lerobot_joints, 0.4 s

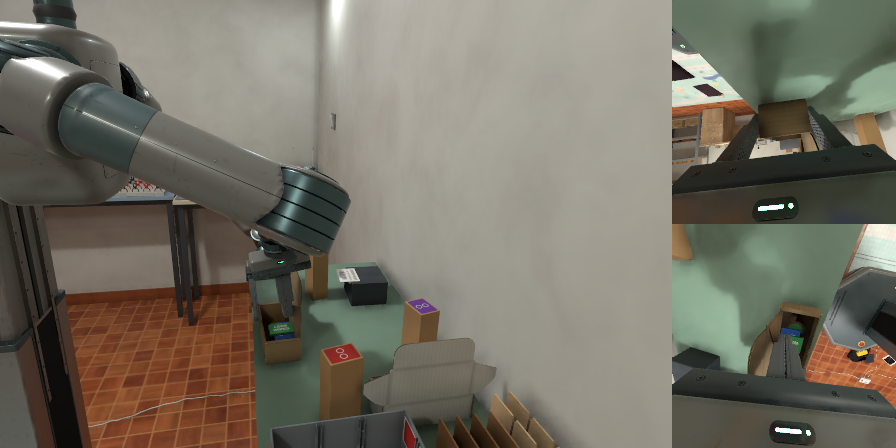R joints 71 25 -108 117 52 -69 7, 468 -14 111, 13 14 -98, -99 -6 -14, 0. L joints 28 48 -72 99 102 -32 -74, 445 115 30, 5 -82 -57, 100 6 0, 84. Torso joints 885. Base. Camera 381 -886 619, 21 93 -31, 98 -21 3
{"right_j1.pos": 70.7, "right_j2.pos": 25.1, "right_j3.pos": -107.5, "right_j4.pos": 117.4, "right_j5.pos": 52.3, "right_j6.pos": -69.0, "right_j7.pos": 7.3, "right_grip.pos": 0, "left_j1.pos": 28.4, "left_j2.pos": 48.2, "left_j3.pos": -72.0, "left_j4.pos": 98.9, "left_j5.pos": 102.3, "left_j6.pos": -31.6, "left_j7.pos": -74.2, "left_grip.pos": 65, "t1.pos": 885.1, "forward.pos": 0.0, "left.pos": 0.0, "turn_left.pos": 0.0}

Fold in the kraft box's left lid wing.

{"right_j1.pos": 74.0, "right_j2.pos": 14.8, "right_j3.pos": -105.4, "right_j4.pos": 121.3, "right_j5.pos": 56.7, "right_j6.pos": -79.8, "right_j7.pos": 18.3, "right_grip.pos": 4, "left_j1.pos": 28.6, "left_j2.pos": 48.1, "left_j3.pos": -72.1, "left_j4.pos": 98.9, "left_j5.pos": 102.3, "left_j6.pos": -32.0, "left_j7.pos": -74.3, "left_grip.pos": 63, "t1.pos": 883.9, "forward.pos": 0.0, "left.pos": 0.0, "turn_left.pos": 0.0}
